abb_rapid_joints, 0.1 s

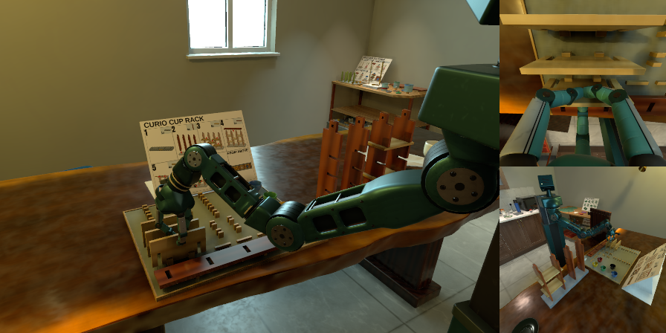R joints -47 50 74 17 -87 158, 454 449 75, -1 0 -100, -27 -96 0, 2, tips 0 -6 148, 6 3 148, -13 8 151. Torso joints 528. Base. Camera -318 462 605, 89 -24 -39, -25 -97 2
MoveAbsJ [-46.9,49.9,73.8,17.4,-87.2,157.7], vmax, fine, tool0;
g_MoveTo 2.1;
Set_thumb [0.0,-6.1,147.5];
Set_index [5.9,3.4,148.3];
Set_middle [-13.1,7.6,151.3];
Set_torso [528.2];
Set_base [0.0,0.0,0.0];

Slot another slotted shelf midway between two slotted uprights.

MoveAbsJ [-47.0,51.5,74.9,17.3,-89.6,158.5], vmax, fine, tool0;
g_MoveTo 24.9;
Set_thumb [0.0,12.9,134.0];
Set_index [-20.9,-12.3,122.8];
Set_middle [22.0,-12.5,121.5];
Set_base [0.2,0.0,0.0];
